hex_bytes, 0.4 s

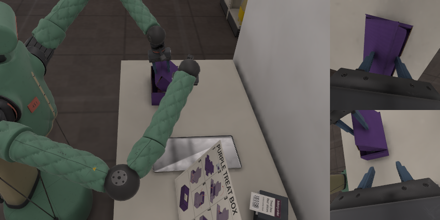R 121 882 1050, -3 84 54, 100 0 5, 60. L 28 940 1233, 17 99 1, -98 17 -5, 57. Base. Camera 1103, 3 71 71, 100 -5 0

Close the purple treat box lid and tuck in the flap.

7F380E80780080080074A7FB80E8228008008007DA800800800
